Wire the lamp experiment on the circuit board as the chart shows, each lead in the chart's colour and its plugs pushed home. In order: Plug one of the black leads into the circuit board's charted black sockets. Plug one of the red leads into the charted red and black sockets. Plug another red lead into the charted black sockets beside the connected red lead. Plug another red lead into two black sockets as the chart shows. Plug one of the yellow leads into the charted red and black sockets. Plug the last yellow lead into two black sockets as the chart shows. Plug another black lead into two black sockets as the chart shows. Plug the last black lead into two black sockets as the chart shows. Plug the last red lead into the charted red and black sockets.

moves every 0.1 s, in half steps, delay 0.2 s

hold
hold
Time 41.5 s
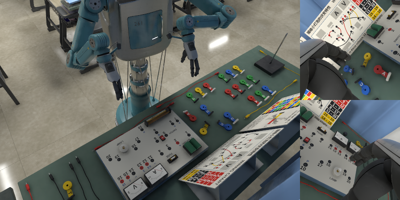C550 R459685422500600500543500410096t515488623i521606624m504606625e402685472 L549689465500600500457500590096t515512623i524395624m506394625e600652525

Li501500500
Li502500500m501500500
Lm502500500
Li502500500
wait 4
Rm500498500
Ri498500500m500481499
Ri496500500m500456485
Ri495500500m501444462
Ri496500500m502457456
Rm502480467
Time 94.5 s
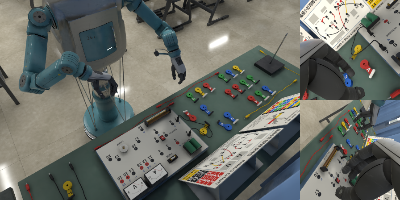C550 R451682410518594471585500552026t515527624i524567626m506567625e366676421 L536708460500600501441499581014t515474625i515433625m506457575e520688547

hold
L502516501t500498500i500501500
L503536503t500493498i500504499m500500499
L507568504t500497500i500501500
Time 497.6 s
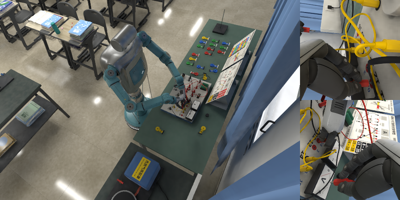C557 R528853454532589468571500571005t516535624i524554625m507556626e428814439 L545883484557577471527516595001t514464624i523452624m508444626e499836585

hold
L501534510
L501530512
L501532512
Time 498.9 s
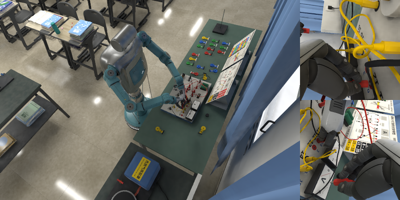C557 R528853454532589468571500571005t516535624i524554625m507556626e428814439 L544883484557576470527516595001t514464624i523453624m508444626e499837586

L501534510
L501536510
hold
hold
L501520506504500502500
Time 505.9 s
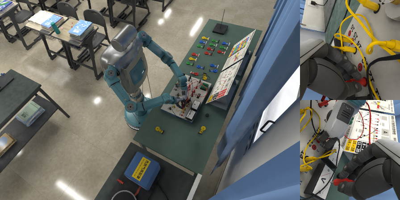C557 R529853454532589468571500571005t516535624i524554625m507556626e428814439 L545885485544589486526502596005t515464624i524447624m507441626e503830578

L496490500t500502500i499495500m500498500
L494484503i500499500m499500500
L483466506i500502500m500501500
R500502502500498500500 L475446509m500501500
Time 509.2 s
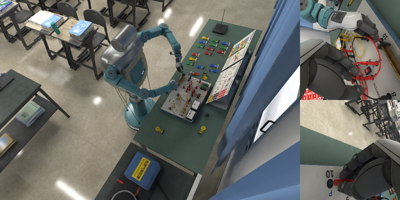C557 R520881526535593509474500597005t516535624i524554625m507556626e449821472 L538853556544589488526500597018t515470624i524437626m506436625e499805651

hold
hold
R500508498t501514496i498494498m499493497
R500514498t502521492i498491496m499490495
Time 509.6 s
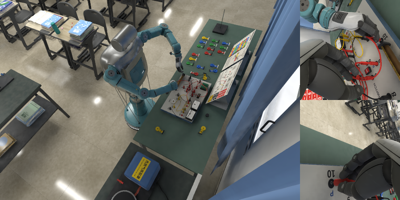C557 R520882526535593509474500597005t515535624i524554625m507556625e450820472 L538853556544589488526500597018t515470624i524437626m506436625e499805651

R498514498t502522491i498490496m499489494e502496500
R500512498t502522491e504492498
R500512496
R500514498m498488495
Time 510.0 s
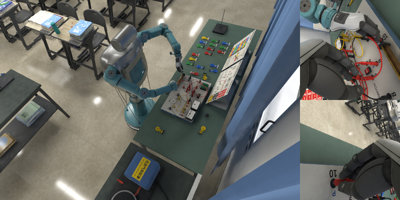C557 R520883526535593509474500597003t515536624i524553625m507556625e450820472 L538853556544589488526500597018t515470624i524437626m506436625e499805651

R500516496
R498520496
R498522498 L502500500
R500524496t503519493i497492497m501487494
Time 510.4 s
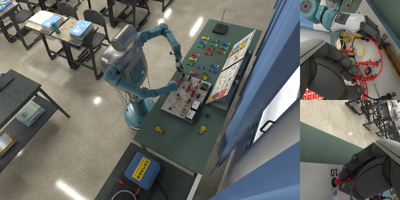C557 R520884525535593510474500597001t515538624i525552624m505556625e450819472 L537853556544589488526500597018t515470624i524437626m506436625e499805651

R502518498
R500520496
R500520496
hold
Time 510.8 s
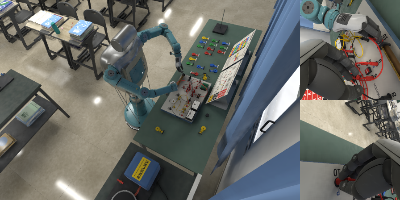C557 R520885525535593510474499597001t515539623i524552625m506557626e450820473 L537853556544589488526500597018t515470624i524437626m506436625e499805651

hold
R500512498t501510496i498496498m500494497 Lt500504500i500496500m500496500
R500504498500500500500t500499500i500499500m500499500
R500502500i500501500m500501500
R500500500t500498500i500502500m500501500 L498498498
R500498500t500498500i500503500m500502500 L491490493500498500500
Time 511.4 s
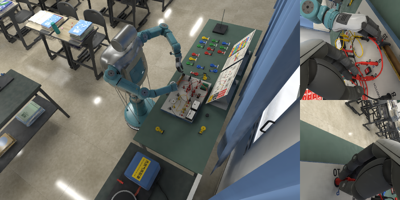C557 R520885525535593510474499597002t515538623i524553625m506558626e450820472 L538853556544589488526500597023t515472624i524434626m507434625e499805651

R500496500t500497500i500503500m500502499 L479478486500496502500
R498490500t500494500i500509500m500505498 L460456474500494502500
R496482500i500510500 L442436460502494504500
R488466497t500497501i499507501m500503500 L434430455502492504500
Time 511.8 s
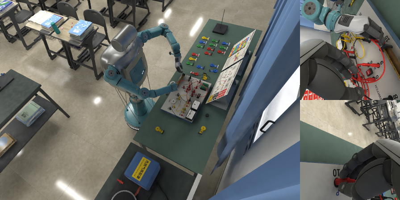C557 R520885525535593510474499597008t515535624i525556625m506560627e450820472 L536851555544589489525500597026t515474624i524433626m507433625e499805650

R481446494m500500501 L438432457500492502500
R469428487500502500500i499499500m500499500e484470436 L453448467500494502500
R460416478500506500500e476462423 L470468479502496502500
R450420457500518500500e457464409 L485486490
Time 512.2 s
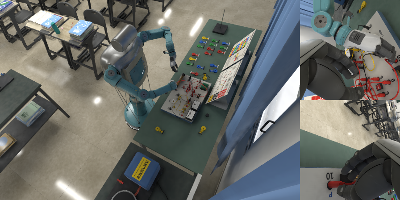C557 R517877524535593510474500597019t515530624i524564626m506564626e448818466 L522837546542590491519500598026t515474624i524433626m507433625e504809643

R444432438500530500500
R438442423500540500500
R436450415500546498500
R437454411500550498500
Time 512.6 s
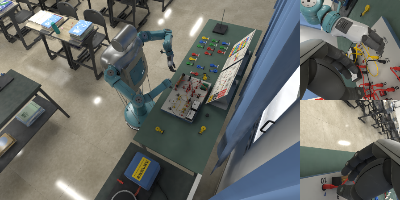C557 R507860515537593504487500599017t515531625i524563625m506563625e439810447 L518832543542591493517500598026t515474624i524433626m507433625e507811638

R439454409500550498500
R439454409500550498500
R439454411500550500500
R439454411500550500500
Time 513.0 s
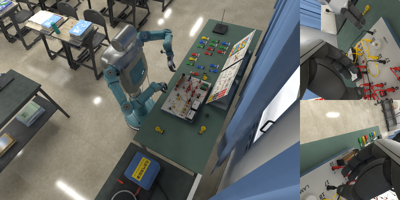C557 R494849495538592490524500597017t515531625i524563625m506563625e419804429 L518832543542591493518500598026t515474624i524433626m507433625e507811638

R441456409498550498500
R443458414498546498500
R448462422498542500500
R464472444498532500500
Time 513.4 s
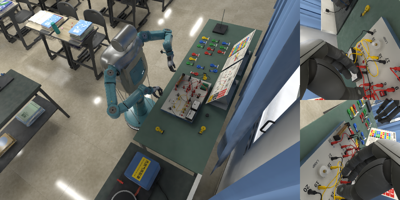C557 R480839475534591476558500581017t515531625i524563625m506563625e396797421 L518832543542591493518500598026t515474624i524433626m507433625e507811638

R479482466500520500500
R492492483
R497498494500502500500
R500500500
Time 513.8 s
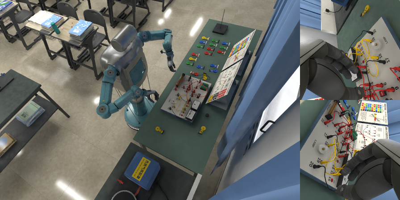C557 R471833462528591468576500565017t515531625i524563625m506563625e382792420 L518832543542591493518500598026t515474624i524433626m507433625e507811638

hold
hold
hold
hold
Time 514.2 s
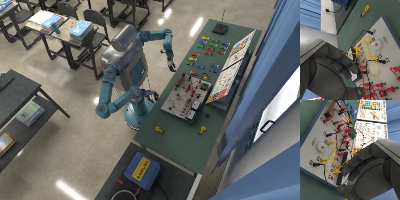C557 R471832461527591468577499564017t515531625i524563625m506563625e381791420 L518832543542591493518500598026t515474624i524433626m507433625e507811638

hold
hold
hold
hold
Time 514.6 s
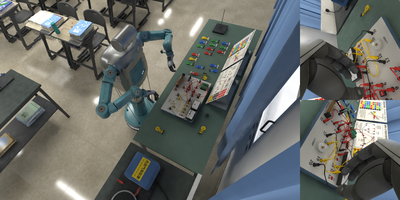C557 R471832461527591468577500564017t515531625i524563625m506563625e381791420 L518832543542591493518500598026t515474624i524433626m507433625e507811638

hold
hold
hold
hold
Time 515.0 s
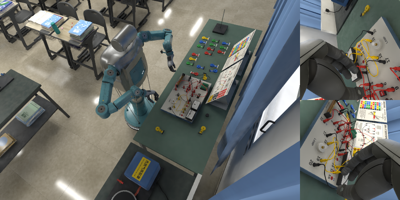C557 R471832461527591468576500564017t515531625i524563625m506563625e381791420 L518832543542591493518500598026t515474624i524433626m507433625e507811638

done
